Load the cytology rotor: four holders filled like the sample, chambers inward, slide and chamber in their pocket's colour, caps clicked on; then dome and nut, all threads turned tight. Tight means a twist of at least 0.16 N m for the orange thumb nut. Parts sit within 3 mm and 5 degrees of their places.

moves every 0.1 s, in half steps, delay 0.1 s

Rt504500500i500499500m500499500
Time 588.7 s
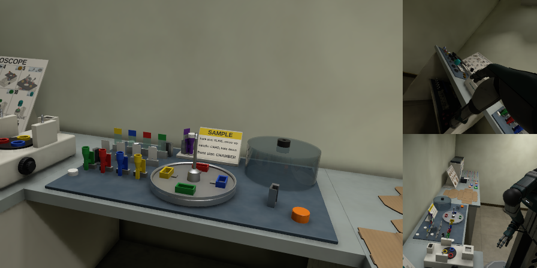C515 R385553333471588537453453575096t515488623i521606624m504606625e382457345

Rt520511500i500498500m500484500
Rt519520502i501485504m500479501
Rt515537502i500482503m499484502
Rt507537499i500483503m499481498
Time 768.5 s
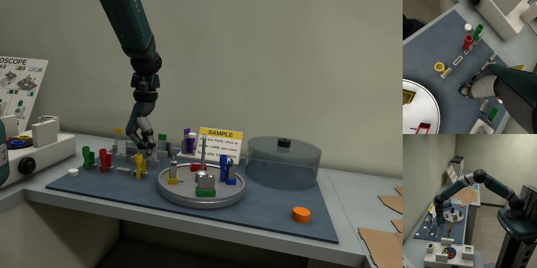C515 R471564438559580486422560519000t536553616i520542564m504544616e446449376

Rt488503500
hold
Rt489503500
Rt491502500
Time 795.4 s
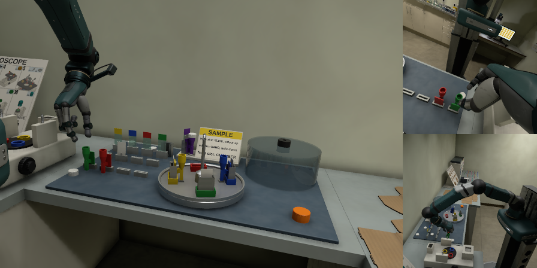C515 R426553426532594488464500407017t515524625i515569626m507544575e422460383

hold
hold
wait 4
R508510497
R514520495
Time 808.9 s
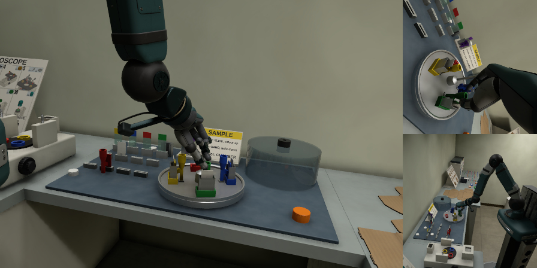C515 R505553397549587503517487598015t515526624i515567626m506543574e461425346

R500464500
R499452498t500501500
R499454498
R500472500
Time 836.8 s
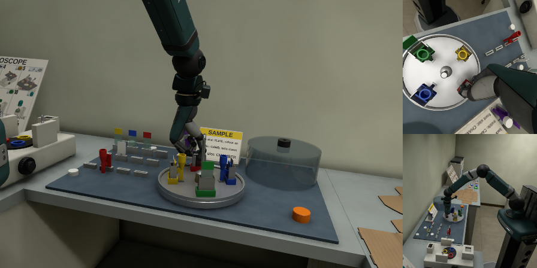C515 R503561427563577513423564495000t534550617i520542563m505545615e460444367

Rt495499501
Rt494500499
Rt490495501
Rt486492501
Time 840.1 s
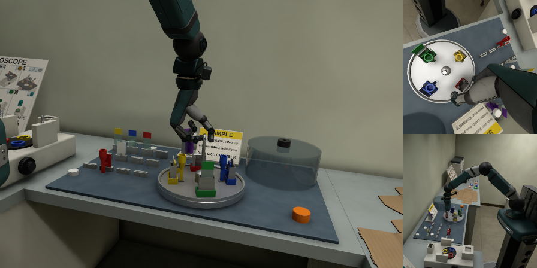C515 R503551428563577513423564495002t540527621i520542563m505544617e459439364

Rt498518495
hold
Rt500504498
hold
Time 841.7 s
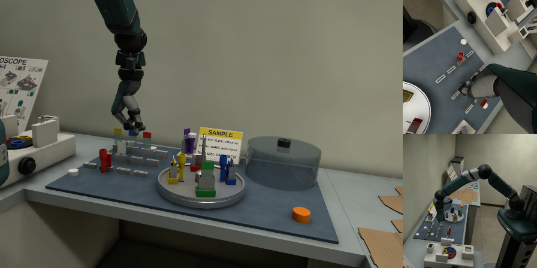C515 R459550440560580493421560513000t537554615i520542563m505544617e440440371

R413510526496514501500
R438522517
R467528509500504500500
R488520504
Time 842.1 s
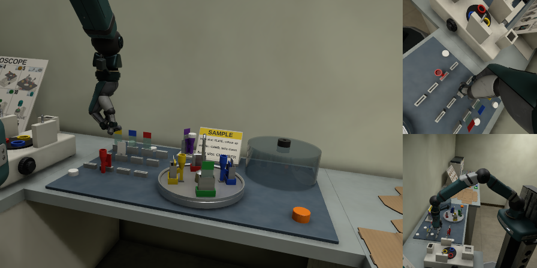C515 R443554444559580486422560517000t537554615i520542563m505544617e432445376

hold
hold
hold
hold
hold
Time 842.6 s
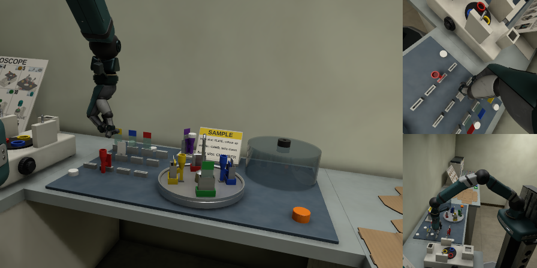C515 R442555444559580486422560518000t537554615i520542563m505544617e431446377

R500500500
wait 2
R513510501
R526522501
R527532500
R520536500
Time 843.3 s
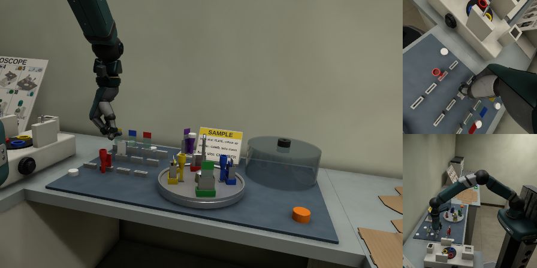C515 R445558445559580486422560518000t537554615i520542563m505544617e432448378

R509528496
R501518492
R500508493
hold
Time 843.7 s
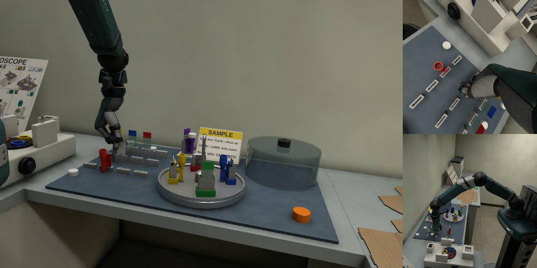C515 R447564444559580486422560518000t537554615i520542563m505544617e434451379

hold
hold
Rt488501501
hold
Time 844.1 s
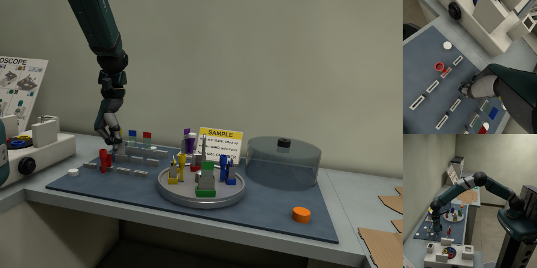C515 R447564443559580486422560518000t537554615i520542563m505544617e434451379

Rt488501501
Rt490501500
hold
hold
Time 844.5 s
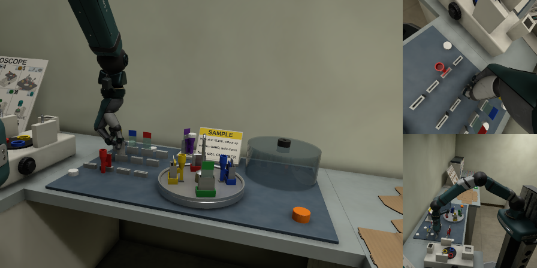C515 R447564443559580486422560518000t522555616i520542563m505544617e434451379

Rt498501499m500500499
Rt496498499
Rt497493501m500501499
Rt497491502
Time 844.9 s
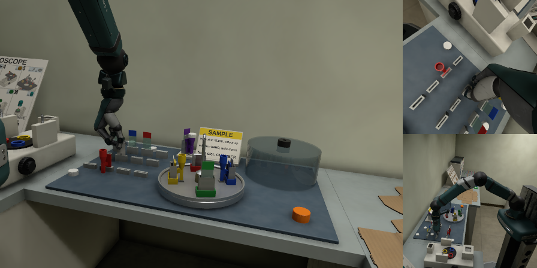C515 R447564443559580486422560518000t519554616i520542563m505544616e434451379

Rt497491501
Rt497494500m500502501
R500498500t498500499m500502502
R500482500
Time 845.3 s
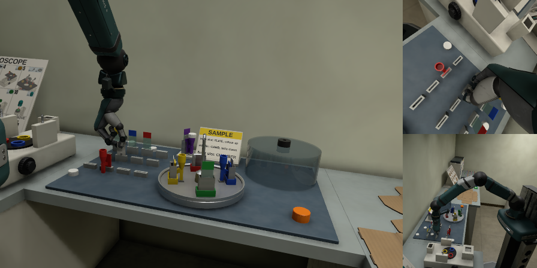C515 R447564443559580486422560518000t518547616i520542563m505544615e434451379

R502462499
R506438495500496500500
R517422493500492500500
R541420485500490500500
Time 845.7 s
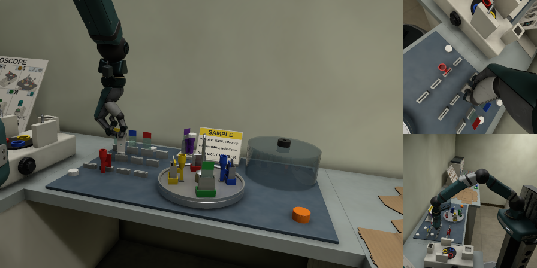C515 R448554443559580488422560517000t518549616i520542563m505546616e434446376

R566430479500486500500
R588452471498482501500
R597474467498482501500
R601490466498482501500
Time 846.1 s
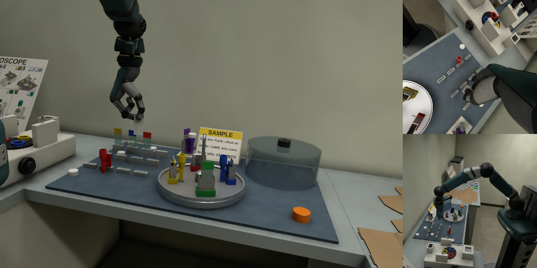C515 R463542438560580494421560508000t518549616i520542563m505546616e439437369

R603496465500480500500
R603500465500480500500
R601502466500482500500
R600506468500486500500
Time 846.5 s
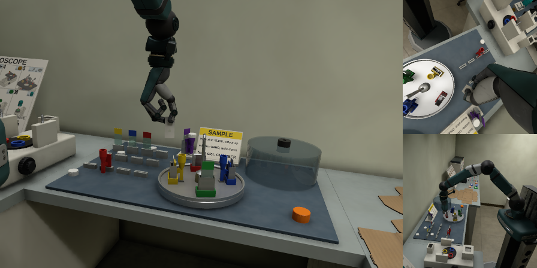C515 R485541431560580503420560496000t518549616i520542563m505546616e449435365

R592512471500488500500
R564522479500492500500
R533530488500496500500
R512522496
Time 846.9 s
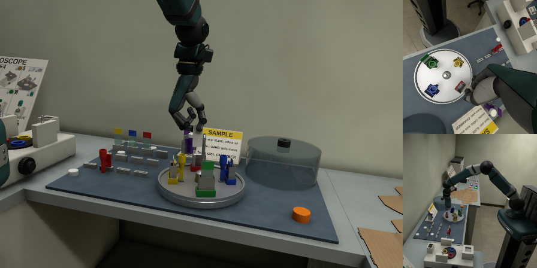C515 R502544426560580507421560490000t518549616i520542563m505546616e457437363

hold
hold
hold
hold
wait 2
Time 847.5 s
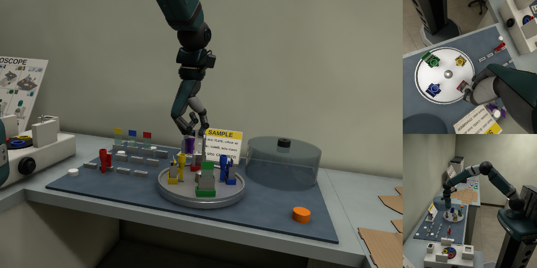C515 R503546426560580507421560490000t518549616i520542563m505546616e459438363

R498506501508504497500
R497512502514508492500
R496514501511506495500
R497512500
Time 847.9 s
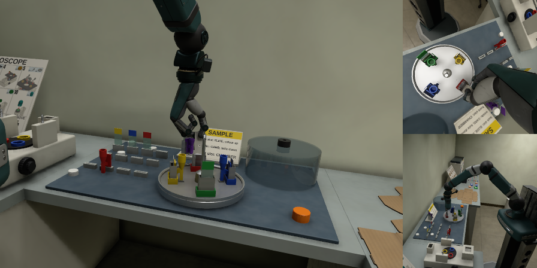C515 R502548426562577510422563497000t518549616i520542563m505546616e458437362

R500512500
R500512500
hold
hold
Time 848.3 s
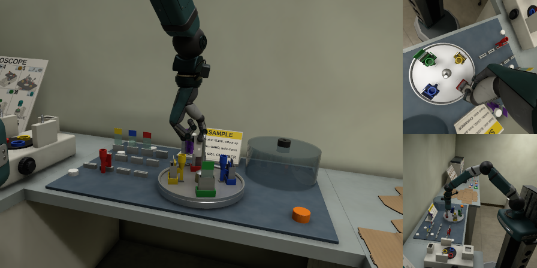C515 R502550426563577510423563497000t518549616i520542563m505546616e458438363

hold
R503510500
R506518498
R505524496
R503524498
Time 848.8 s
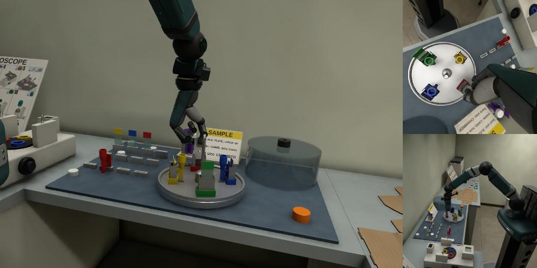C515 R503552426563577510423563497000t518549616i520542563m505546616e459439364

R502522499
R500518500
R500510500
hold
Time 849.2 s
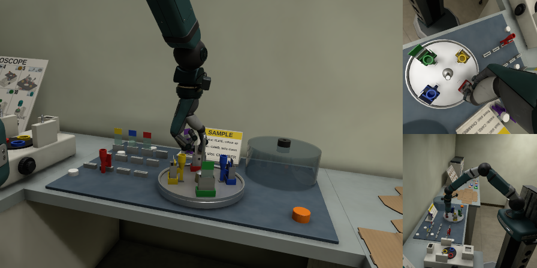C515 R503557426563577510423563497000t518549616i520542563m505546617e460441365

hold
Rt507504501m500498499
Rt516510496m500497499
R500500500t516509496m500496498
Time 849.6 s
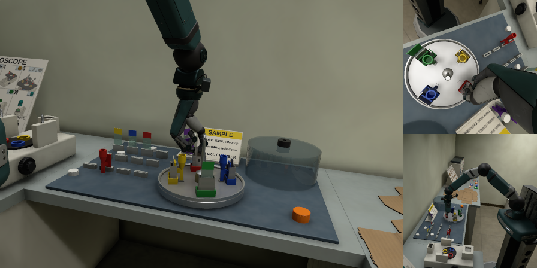C515 R503558426563577510423563497000t521550616i520542563m505545616e460441365

Rt514507496m500499500
Rt508503498m500501500
Rt504501499m500502501
hold
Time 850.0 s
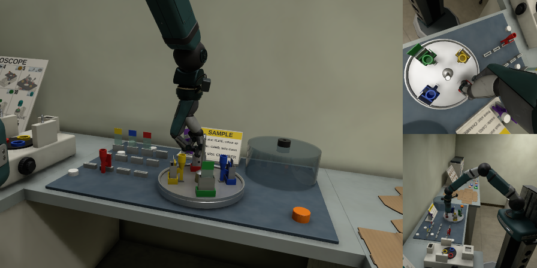C515 R503558426563577510423563497000t538558612i520542563m505543616e460441365

Rt499500500
hold
hold
R500486503
R500470503
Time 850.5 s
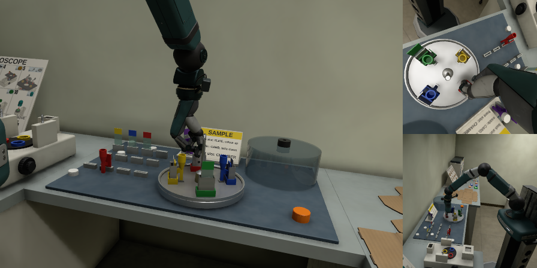C515 R503557426563577510423563497000t538558612i520542563m505544616e460441365

R498456501
R500450500
R500452500
R502460499
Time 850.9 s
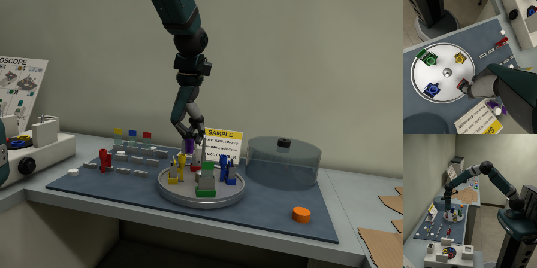C515 R503548426563577511423563497000t538558612i520542563m505544616e458437363

R500476500
hold
hold
hold
Rt491481509i500495512m501495487
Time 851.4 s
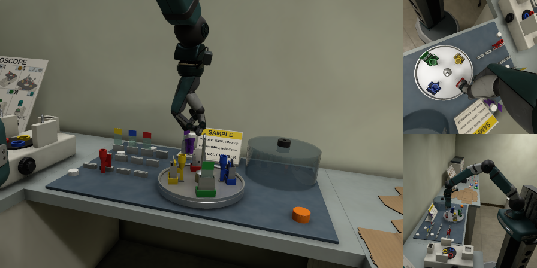C515 R503544426563577510423563497000t538558612i520542563m505544616e457435361

Rt481454513i500503542m501498461
Rt482446512i498535560
Rt489453505i498566548
Rt492466498i495561521
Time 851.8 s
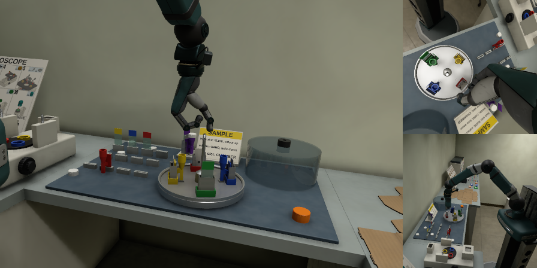C515 R503544426563577510423563497004t523522625i521543604m506540583e457435361

Ri496536500m500502496
Ri497511497
Rt499496499
Ri500502499
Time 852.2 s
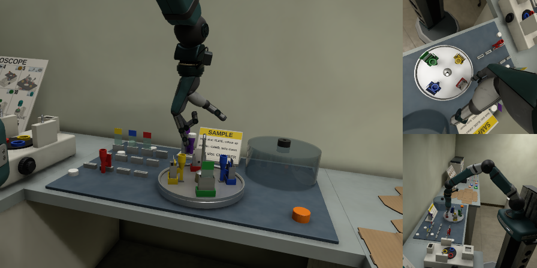C515 R503544426563577510423563497069t516490624i515603625m506544575e457435361

Rt500499500
R500500500500502500500t500506501i500497501
R482500498504510499500t500511501i500488501
R459500498507522500500t500513501i500489500
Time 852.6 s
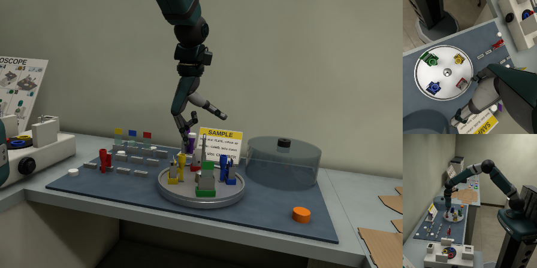C515 R503544426563577510423563497069t515488623i515602625m506544574e457435361

R437498498512538499500t500512501i500490500
R426500499517550500500i500491499
R426500499520558503500t500504498i500489500
R431498500522560506500t500507499i500489500
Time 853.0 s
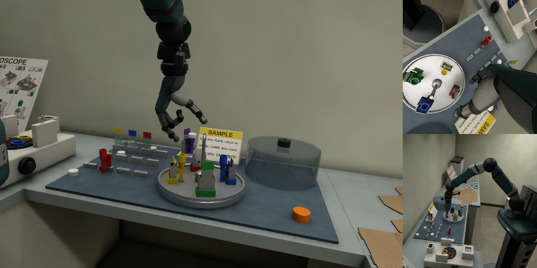C515 R492544425564577501425563523048t516504625i515589626m506544574e451430359

R437498501523558508500t500510500i500488500
R438500500523558511500t500511500i500489500
R442498498524558512500t500511500i500495500
R444498498523558515500t500509500i500495500
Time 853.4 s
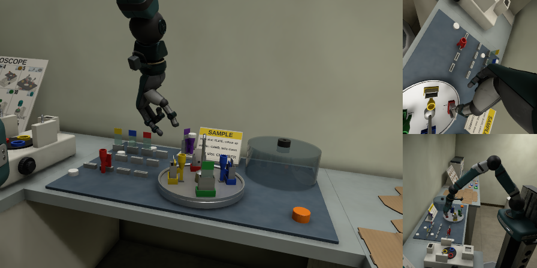C515 R478544425557581487441552562032t516513625i515574626m506544574e445425356

R444498498524556517500t500502500
R444498498524554520500t500509498i501485497m500500499
R443498497525554521500t500504500i500499500m501500500
R442500495525554524500t500502500i499500500
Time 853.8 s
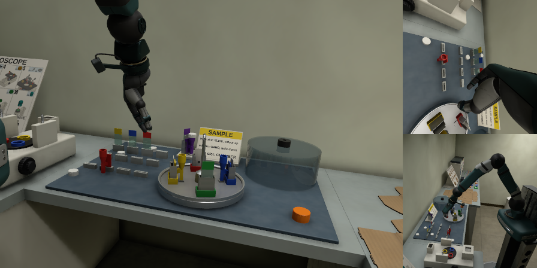C515 R467544424542589482464535587022t516520625i516570626m506544574e441421352

R441502493524552527500t499500501i499506501m500500501
R438504493525550528500
R437512494525548531500t500501500
R435524492523544532500t500501500
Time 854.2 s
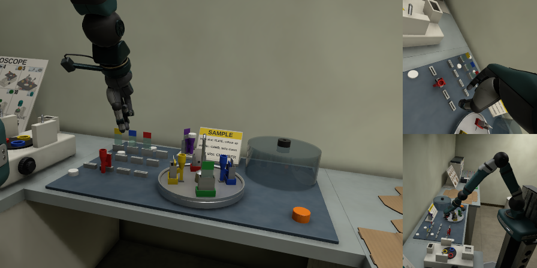C515 R453544423515598489500511599018t515523625i515568625m506544574e437418348

R451534493516532526500
R472540495509518516500
R487530499506508508500
hold
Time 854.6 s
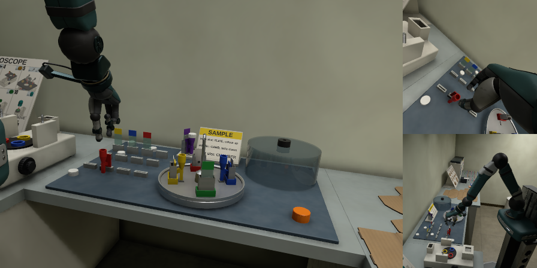C515 R443549422496600500522501598017t515524625i515569625m506544574e435420352

hold
R500500500500500500500
hold
hold
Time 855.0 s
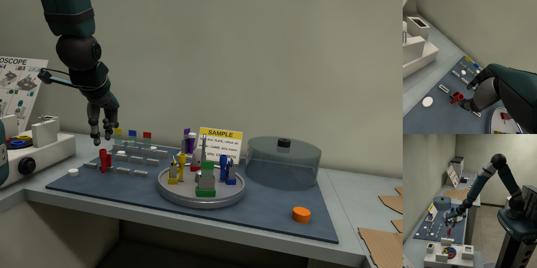C515 R441552422494600502524500597017t515524625i515569625m506544574e435421353

hold
hold
R500510500
R500522500
R500528500
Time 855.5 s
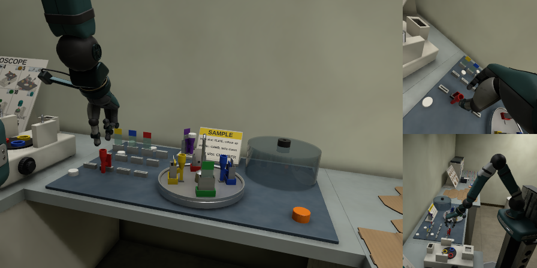C515 R442553422494600502524500597017t515524625i515569625m506544574e435422354

R500528500
R500524500
R500516500
R500508500
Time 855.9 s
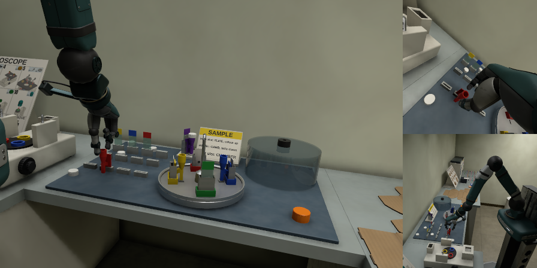C515 R441559422494600502524500597017t515524625i515569625m506544574e436425358

hold
hold
Rt500506500i500495500
hold
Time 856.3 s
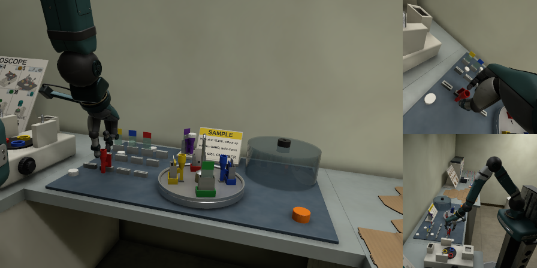C515 R441560422494600502524500597017t515524625i515569625m506544574e436426359

hold
Rt500505500i500495500
Rt500504500i500495500
Rt500505500i500495500
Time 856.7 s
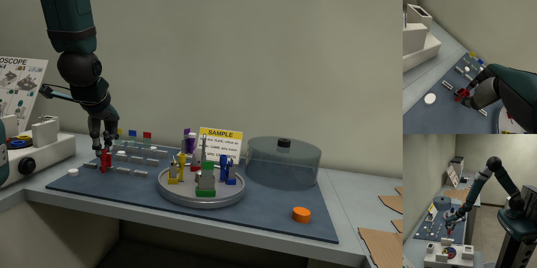C515 R441560422494600502524500597007t515531625i515563626m506544574e436426359

Rt500502499i500498499
Rt500506498i501495498m500500498
Rt500507498i501493498m500500497
hold
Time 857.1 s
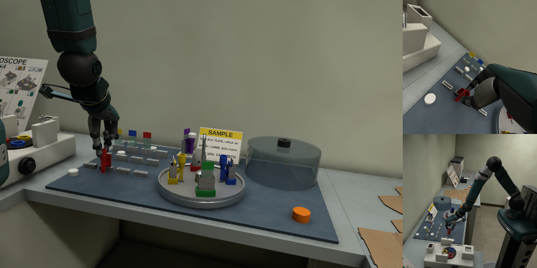C515 R441560422494600502524500597006t515532624i515561625m506544574e436426359

Rt501507498m500500497
Rm500500497
Rm500500497
R500498500
R500482500m500500497
R504462499500498497500
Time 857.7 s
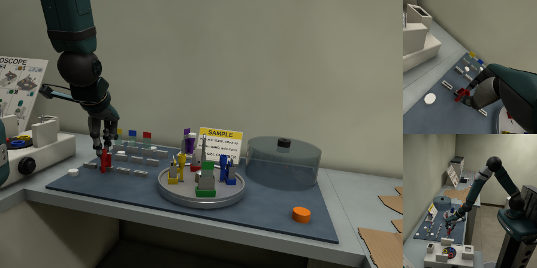C515 R442560422494600502524500597005t515533624i515561626m506544569e436426359

R520442498502490489500
R542432497505484479500m500500497
R570444494505478469500
R593464492505474459500t501505499i501494498
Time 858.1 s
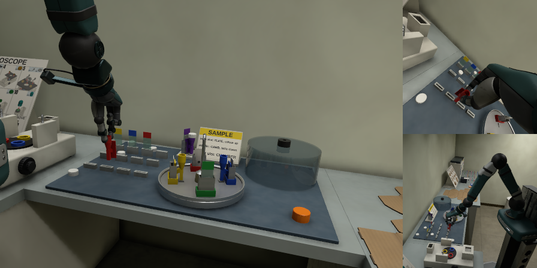C515 R446549422502600503518496598005t515533624i515561626m506544566e436419350

R605484491503474453500i501495498m500500501
R607498492502474452500m500500501
R606508490499478454500t501506498i501494498
R600514492498482460500
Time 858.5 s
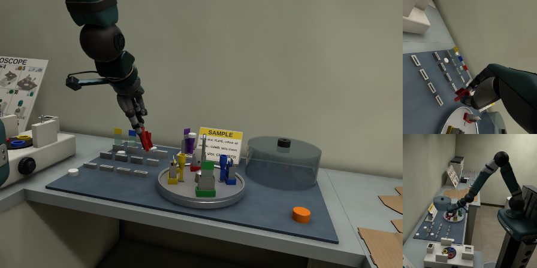C515 R468544420532594510496491600006t515532624i516561625m506544565e441418347

R574522493499490471500t500507498m500500499
R545528494498494484500
R522520496499498491500
R509508499
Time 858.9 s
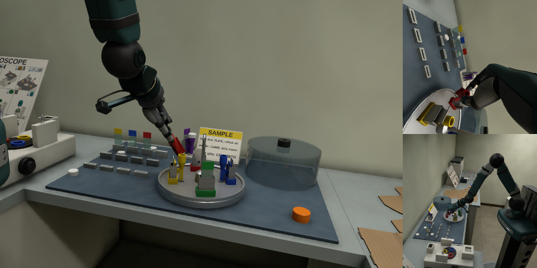C515 R484548419551585512486495599005t515533624i516561625m506544565e449423351

Rt501504499i500496499
Rm500500502
hold
Rm500500503
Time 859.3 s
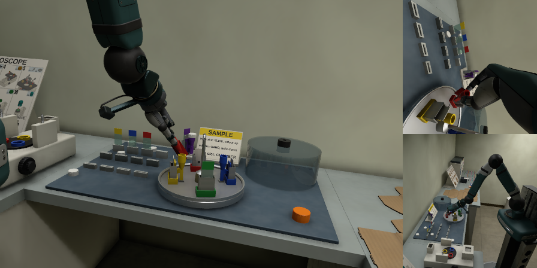C515 R485549419552584512486495599005t515533624i515561625m506544565e449424352

hold
hold
R511502505500510510500
R521504509498518518500
R526498508498516514500t501503500i501497500
